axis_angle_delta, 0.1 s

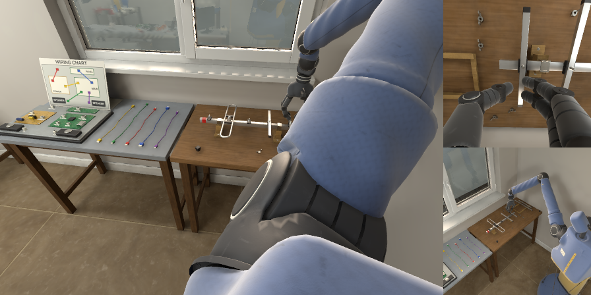R 180 -1030 116, 3 -3 -100, 96 29 2, 15, tips 0 -19 176, 15 18 178, -15 19 177. Base. Head -63 40. Camera 90 -87 653, 35 -68 -65, -89 -45 0

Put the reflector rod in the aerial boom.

position: -2.5 -1.2 2.6; rotation: -1.00 0.00 0.00 7.8; gripper: 1.5; thumb: 0.0 -0.1 0.1; index: 0.0 0.1 0.1; middle: 0.0 0.0 0.1
base: 0.0 0.0 0.0
